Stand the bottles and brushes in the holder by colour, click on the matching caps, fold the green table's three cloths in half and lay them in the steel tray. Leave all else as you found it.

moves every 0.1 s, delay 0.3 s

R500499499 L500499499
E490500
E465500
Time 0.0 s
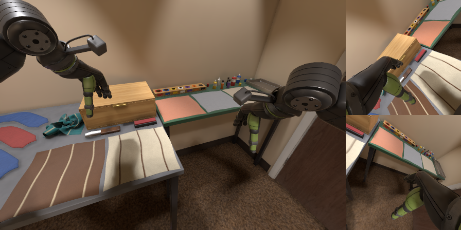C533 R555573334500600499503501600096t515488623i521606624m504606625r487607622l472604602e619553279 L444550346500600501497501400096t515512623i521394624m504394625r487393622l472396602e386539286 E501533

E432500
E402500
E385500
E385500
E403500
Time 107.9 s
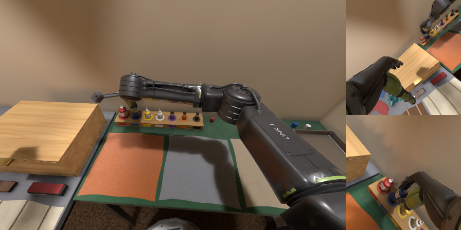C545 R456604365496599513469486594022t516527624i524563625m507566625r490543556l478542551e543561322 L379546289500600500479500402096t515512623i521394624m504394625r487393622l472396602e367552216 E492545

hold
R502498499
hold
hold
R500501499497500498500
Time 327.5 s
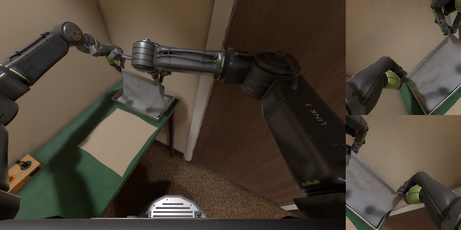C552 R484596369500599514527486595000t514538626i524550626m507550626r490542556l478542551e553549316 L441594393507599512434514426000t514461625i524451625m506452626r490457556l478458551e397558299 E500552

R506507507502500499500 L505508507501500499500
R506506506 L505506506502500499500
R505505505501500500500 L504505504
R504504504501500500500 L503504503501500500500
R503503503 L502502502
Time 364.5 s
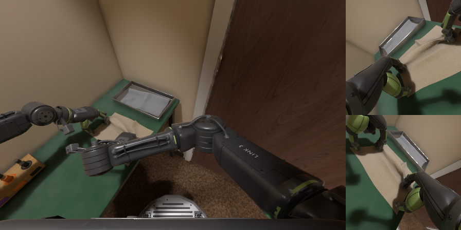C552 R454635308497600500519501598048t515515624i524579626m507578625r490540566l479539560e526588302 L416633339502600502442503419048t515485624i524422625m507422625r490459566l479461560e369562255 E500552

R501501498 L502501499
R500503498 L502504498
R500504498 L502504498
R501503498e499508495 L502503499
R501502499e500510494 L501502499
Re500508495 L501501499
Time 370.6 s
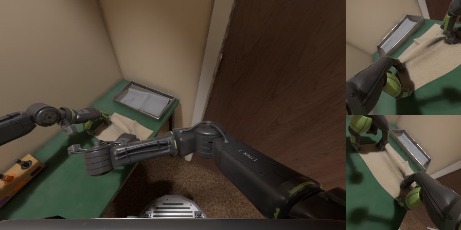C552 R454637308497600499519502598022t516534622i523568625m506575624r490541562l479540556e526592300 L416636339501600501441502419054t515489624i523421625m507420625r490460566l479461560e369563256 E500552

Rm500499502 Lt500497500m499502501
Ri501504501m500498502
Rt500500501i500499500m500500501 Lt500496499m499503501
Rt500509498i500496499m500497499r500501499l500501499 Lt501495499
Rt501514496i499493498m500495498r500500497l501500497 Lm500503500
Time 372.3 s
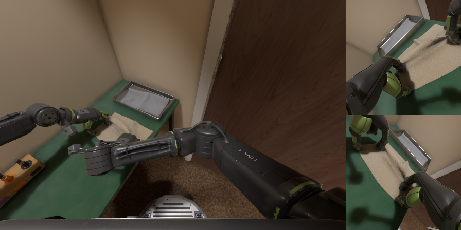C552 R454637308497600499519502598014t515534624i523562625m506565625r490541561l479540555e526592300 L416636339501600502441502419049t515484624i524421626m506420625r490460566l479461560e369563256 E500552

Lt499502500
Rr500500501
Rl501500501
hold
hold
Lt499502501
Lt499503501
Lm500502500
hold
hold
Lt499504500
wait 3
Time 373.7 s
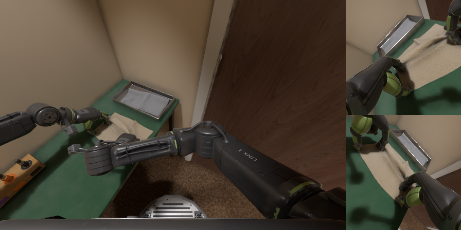C552 R454637308497600499519502598014t515534624i523562625m506565625r491540564l479539558e526592300 L416635339501600501441502419049t515485625i524421626m506421625r490460566l479461560e369563256 E500552

Lt499505500
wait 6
Lt499505499
hold
hold
Lt500499500m500501500
Lt501497501
Lt501496501
Li499500500
Ri500499500 Lt501496500
Li499500499
Lt501496500m500503500
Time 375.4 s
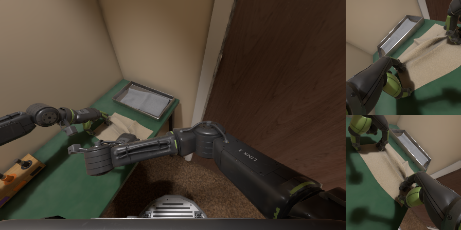C552 R454637308497600499519502598014t515535624i523562625m506565625r491540564l479539558e526592300 L416636339501600502441502419053t514488625i524420626m506420625r490460566l479461560e369563256 E500552

Rt499500500
Lt501495500
R500503498500500500500 Li501500501
R500503498501500500500
R501503498502500499500 Lt501494500m499504500
R501503498503500499500 Lt501494499
R501503499503500499500t500499500m500499500e498505496
R501503499503500499500e499508494
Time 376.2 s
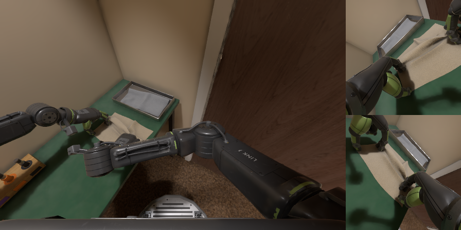C552 R454637308497600500519500598014t515535624i523562626m506565625r491540564l479539558e526592300 L416636339501600501441501419052t515487625i524420626m507420625r490460566l479461560e369563256 E500552

Re499507495 L500502498
R501503500501500500500 L500502498i500501499
Lt500502501
Lt500504501m500503500
hold
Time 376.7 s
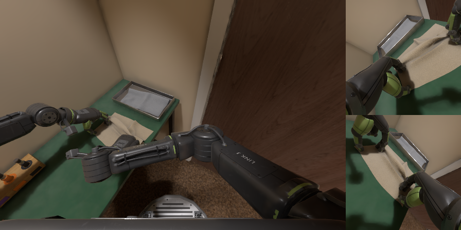C552 R454637308498600505519496598012t515536623i523561625m506565625r491540564l479539558e525594298 L416635339501600502441502419046t516482624i524420626m506421625r490460566l479461560e369563256 E500552

Lt500505500i500499501
hold
Lt499505500
Lt499504500m501502500
hold
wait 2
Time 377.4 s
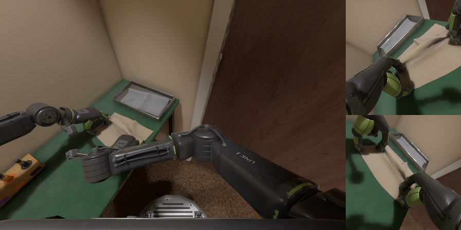C552 R453637308498600505519496598012t514536623i523561625m506565625r491540564l479539558e525594298 L416635339501600502441502419050t515486624i524421626m506421625r490460566l479461560e369563256 E500552

Lm500501500
hold
Lt500500501i500501499
hold
hold
Li500499500
hold
Lt501501500
Lm499500500
hold
Lt501501499
hold
hold
L500501499t501500500m500499501
hold
Lm501499501
hold
hold
Lt500499500
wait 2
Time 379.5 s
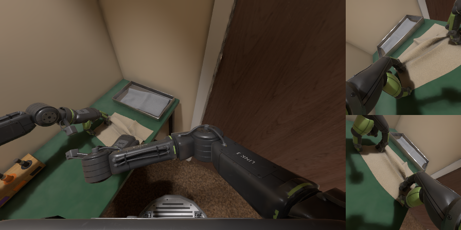C552 R453637308498600505519496598012t514536623i523561625m506565625r491540564l479539558e525594298 L416635339501600501441502419050t515486625i524421625m507421625r490460566l479461560e369563256 E500552

hold
Lt499499501
Lm500498501
hold
hold
hold
hold
Lt499500499
Lm499498500
hold
hold
hold
hold
Lt501500500
hold
Lm500499501
hold
hold
Lm501498501
Lt501501501
hold
hold
hold
hold
Lm500498501
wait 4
Lt500501499
hold
Lm499497500
hold
hold
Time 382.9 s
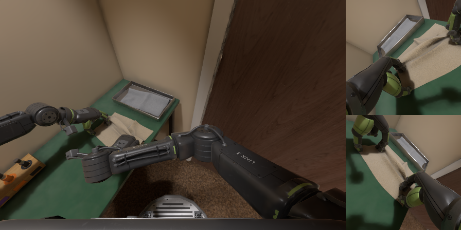C552 R453637308498600505519496598012t514536623i523561625m506565625r491540564l479539558e525594298 L416635339501600501441501419050t515486624i524421625m507421625r490460566l479461560e369563256 E500552

hold
Rt501501500i500499499m500499499 Lm500498501
Rt501506499i500497499m500497499r499500499l500500499 Lt500499501
Rt502511497i499494498m500495498r499500497l500500498
Rt502512496m500495498
Rm500496499r500500497l501501498 Lm500498501
R502501501i500497499r500500497l501501498
Rt500503499l501501498
Rr500501497l500500498
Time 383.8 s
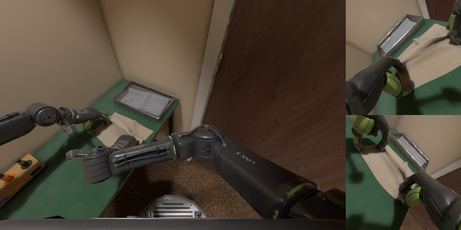C552 R454637308498600505519496598001t516543622i523557624m506560623r490540562l479539556e525594298 L416635339501600501441501419050t515485625i524421625m506420625r490460566l479461560e369563256 E500552

Rl500500498
Rt500504499m500498500r500501498l500500498
Rr500501498l500501498 Lt500500499
Ri500498500
Rr500501499
Ri500497499m500497499r500501499l500501499
Rt500505498
L500502499
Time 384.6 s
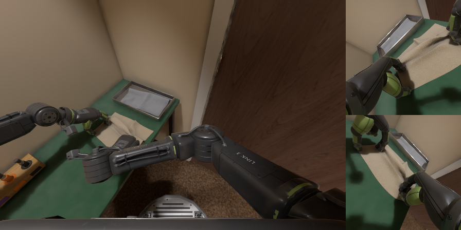C552 R454637308498600505519495598000t516545621i523555624m506559624r490542557l478541551e525594298 L416635339501600501441501419050t515486624i524421625m506421625r490460566l479461560e369563256 E500552

hold
hold
Lt500500501
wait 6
R501498501
R501495502499500500500 Lm501497502
R501492502498500500500
R501491502498500500500
R501490502498500501500 Lt499501499m500497501
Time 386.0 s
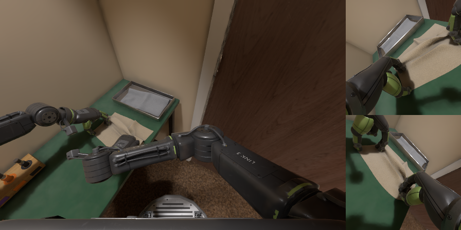C552 R454637308498600505519495598000t516546621i523555624m507559623r490543556l478542551e525594298 L416635339501600501441501419050t515485625i524421625m506421625r490460566l479461560e369563256 E500552

R501490503498500501500
R502490503
R501491502499500500500
Lt500499501m499496501
R501498500
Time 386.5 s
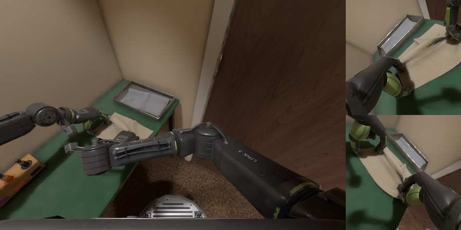C552 R454633309497600501519499598000t516546621i524555623m506558623r490543556l478542551e526592300 L416635339501600502441502419050t515486624i524421625m507421626r490460566l479461560e369563256 E500552

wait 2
Lt501500500
hold
R500500500 Lt501500499
Lm500496500
hold
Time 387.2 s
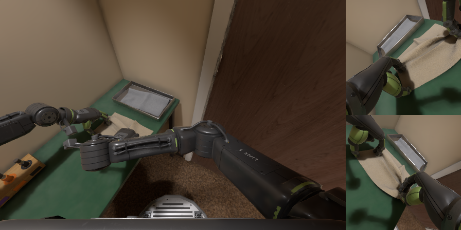C552 R454630310498600500519500598000t516546621i524555623m506558623r490543556l478542551e526592300 L416635339501600501441501419050t514486625i524421625m506421625r490460566l479461560e369563256 E500552

hold
hold
R502494502500499502500e503495504 L501495499t501504500i500497500m500493501
R504488505500499504500e508490509 L501488499t501504501i500496501
R506483508501499505500e511485513 L502481500499500500500i500497501m500497501
R507480509501498506500e514482515 L503478500498500498500t500501500m500502500
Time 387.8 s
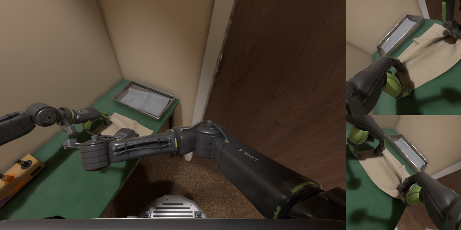C552 R454630310497600500519500598000t516546621i524555623m506558623r490543556l478542551e526592300 L416635339501600501441501419051t515486624i524420625m506420625r490460566l479461560e369563256 E500552

R507477509501498507500e515478516 L505479501496499495500i500501500m500504500
R507477509501499507500e515479514 L506483501494499493500
R506478509501499506500e513479512 L507486502494500493500
R506478509501499506500e512478511 L507486502494500493500
R506477509501500506500e514476511 L507486501494499492500
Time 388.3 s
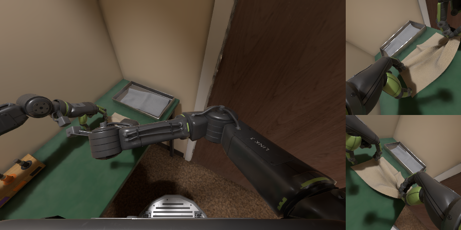C552 R456620315486599502516500599000t516546621i524555623m506558623r490543556l478542551e533583307 L418626339506600496442500419057t516489624i524417626m506417626r490460566l479461560e369561255 E500552

R506477508501500506500e512476509 L507486501494499492500
R506476507501500506500e512475508 L507489501494499492500
R505476507501500506500e512475507 L508492501494499492500
R505477507501500505500e512474506 L508493500494500492500
R505477507501500505500e509473504 L508493500495500492500
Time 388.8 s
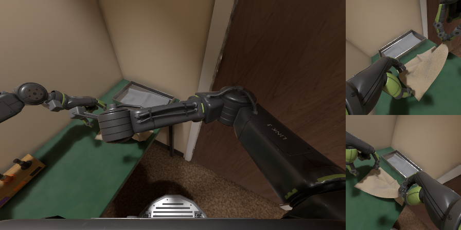C552 R459609320475597504515500599000t516546621i524555623m506558623r490543556l478542551e541571313 L422619340521597485443499418057t516489624i524418626m506418626r490460566l479461560e370561258 E500552

R505476507500500505500e510475503 L508494500495499492500
R505476506500500505500e510481502 L509494500494499493500
R505476505501500505500 L508494499495499493500
R504476506501500505500 L506494499496500494500
R503476505501500504500 L505496499497500496500
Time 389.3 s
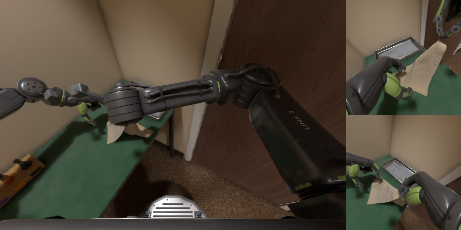C552 R461596325465594505515501599000t516546621i524555624m506558623r490543556l478542551e548557316 L426616340535590475443499418057t516489624i524418626m506418626r490460566l479461560e371563262 E500552

R503476504501500504500 L504497500498500497500
R504476504501500505500 L503498499499500498500
R503476504501500505500
R503477503501500505500
R503481502501500504500e506493500
